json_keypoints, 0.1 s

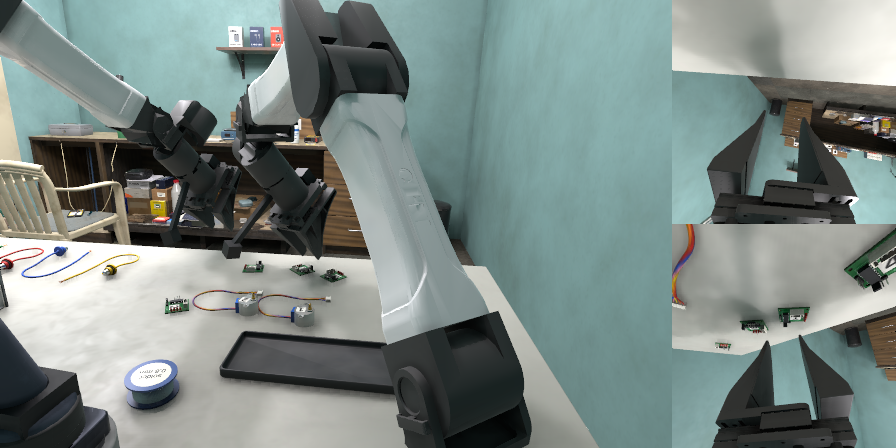R 460 -72 840, 48 -42 -77, 54 84 -11, 38. L 538 136 848, 69 -19 -70, 22 97 -4, 46. Camera -183 -252 1092, 94 19 -29, 21 -98 2
{"right": {"points": [402.0, -21.8, 932.9, 444.5, -95.8, 843.7, 475.6, -47.6, 837.2]}, "left": {"points": [454.9, 158.8, 932.0, 545.2, 168.4, 847.0, 530.4, 104.2, 849.6]}}

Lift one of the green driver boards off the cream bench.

{"right": {"points": [407.5, -46.0, 942.8, 447.6, -121.0, 853.4, 471.6, -70.2, 840.2]}, "left": {"points": [454.4, 157.6, 932.0, 544.9, 166.9, 847.0, 529.8, 102.7, 849.6]}}
